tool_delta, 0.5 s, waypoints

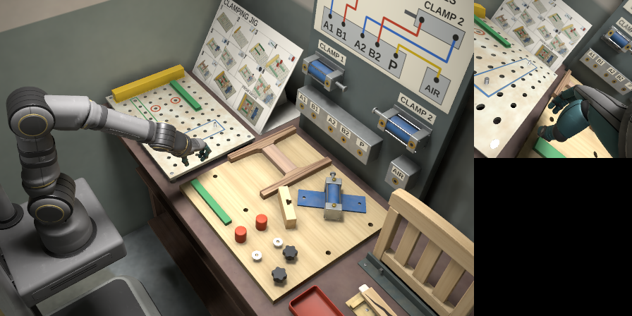R -127 982 957, -10 98 14, 82 0 57, 35, tips 12 16 105, 18 64 106, 4 63 105. Base. Camera 1078, 0 71 70, 100 0 0

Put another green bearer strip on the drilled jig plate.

R387483494500500499501t500499500i500500500m500500500 B500500500
